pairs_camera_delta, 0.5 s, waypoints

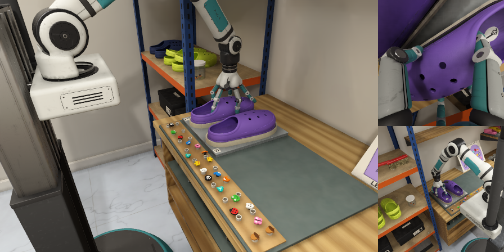R 170 -91 1103, 5 87 49, -40 -43 81, 110, tips 0 -67 147, 91 -29 145, 37 49 146, -36 50 147, -106 -35 135. Base. Camera 541, -5 -87 -49

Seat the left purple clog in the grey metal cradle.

position x=+0 y=+4 z=+3 grip=+1 thumb thumb_x=+0 thumb_y=-1 thumb_z=+0 index index_x=+1 index_y=+0 index_z=+0 middle middle_x=+0 middle_y=+1 middle_z=+0 ring ring_x=+0 ring_y=+1 ring_z=+0 little little_x=-1 little_y=+0 little_z=+0 | base forward=+0 left=+0 turn_left=+0.1
